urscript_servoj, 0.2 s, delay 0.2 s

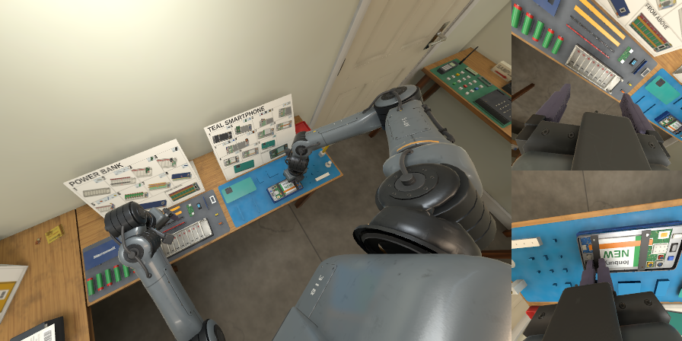R joints 30 70 -80 101 -49 -29 -48, 262 -426 40, -4 -9 -100, 37 93 -10, 9. L joints 17 -7 -16 94 -6 -112 23, 495 87 221, 0 0 -100, 0 -100 0, 94. Torso joints 594. Base. Head -52 66. Camera 197 -47 902, 25 -32 -91, -79 -62 0
servoj([0.5196, 1.2284, -1.3884, 1.7697, -0.8572, -0.5080, -0.8369]) # right
rq_move(231) # right
servoj([0.2955, -0.1292, -0.2785, 1.6371, -0.1019, -1.9584, 0.3984]) # left
rq_move(0) # left
set_torso([0.594])
set_base([0.000, 0.000, 0.0000])
set_head([-0.9056, 1.1524])

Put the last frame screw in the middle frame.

servoj([0.5106, 1.2908, -1.3834, 1.8304, -0.8500, -0.4991, -0.8302]) # right
rq_move(229) # right
servoj([0.2945, -0.1293, -0.2790, 1.6378, -0.1018, -1.9585, 0.3988]) # left
set_base([0.000, 0.000, -0.0001])
